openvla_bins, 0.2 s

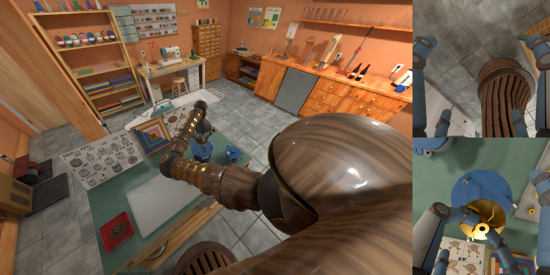R -32 9 1048, 1 69 72, -99 12 -10, 22, tips 0 -18 167, 115 0 177, 1 23 167, -116 0 176. L -465 929 386, -1 70 72, -76 -47 45, 195, tips 0 110 179, 110 0 179, 0 -110 179, -110 0 179. Base. Head -36 46. Camera 1791, 0 -70 -72

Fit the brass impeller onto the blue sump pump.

129 136 136 128 128 128 10 128 129 128 128 128 128 127 128 128 128 128 128 128 128 128 128 128 128 255 128 128 128 128 128 128 128 128 128 128 128 128 128 128 128 128 128
